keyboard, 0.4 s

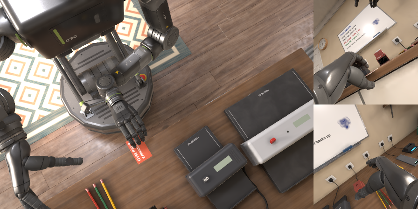R -178 596 -17, 86 43 -27, -27 -6 -96, 96, tips 15 -12 123, 21 106 124, 4 106 125, -13 107 122, -28 104 102. L -66 921 124, 47 40 -78, -21 91 35, 46, tips 17 -6 125, 21 -67 125, 4 -67 125, -13 -68 122, -28 -74 109. Camera 933, 1 96 26, 100 -1 0

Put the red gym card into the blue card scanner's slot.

L> a1 x15 thumb 0 -19 0 little 0 3 0
